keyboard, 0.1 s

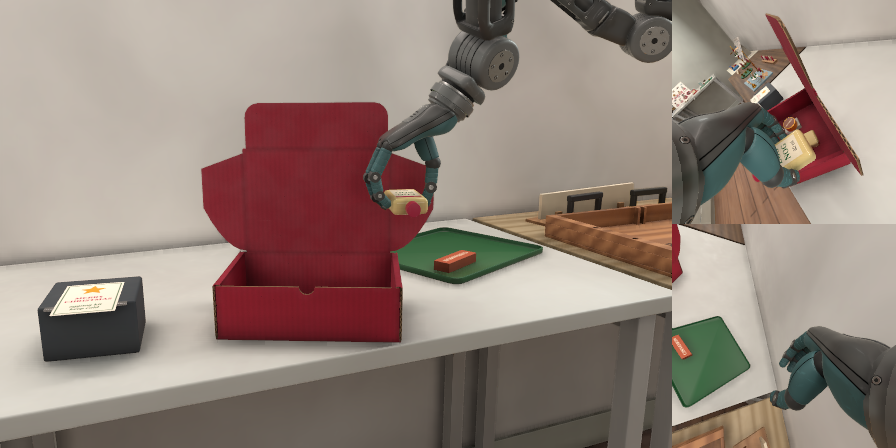R 344 -66 1405, 24 97 -9, -90 26 34, 40, tips 15 19 124, 21 74 125, 4 75 125, -12 75 122. L 97 159 864, 0 100 0, 100 0 7, 46, tips 16 -15 124, 21 -76 125, 4 -76 125, -13 -76 121. Base. Camera 1145, 0 22 97, 100 1 0

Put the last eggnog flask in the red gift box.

L> a19 f12 s2 e2 x15
